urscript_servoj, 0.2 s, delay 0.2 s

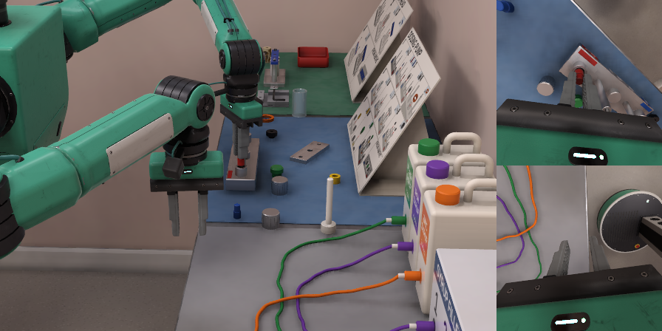R joints 98 69 -88 126 -82 95 -38, 449 -318 156, 0 1 -100, -100 -9 0, 31. L joints 112 39 -118 116 101 -71 100, 507 165 86, -1 1 -100, -49 87 2, 11. Torso joints 645. Base. Camera 589 -1461 760, -4 92 -40, 100 4 0
servoj([1.7061, 1.2119, -1.5324, 2.2009, -1.4323, 1.6636, -0.6616]) # right
rq_move(184) # right
servoj([1.9590, 0.6801, -2.0625, 2.0210, 1.7548, -1.2445, 1.7439]) # left
rq_move(230) # left
set_torso([0.645])
set_base([0.000, 0.000, 0.0000])

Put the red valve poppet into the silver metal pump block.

servoj([1.7055, 1.2109, -1.5328, 2.1986, -1.4324, 1.6635, -0.6629]) # right
servoj([1.9399, 0.6761, -2.0692, 2.0177, 1.7354, -1.2316, 1.7493]) # left
rq_move(255) # left
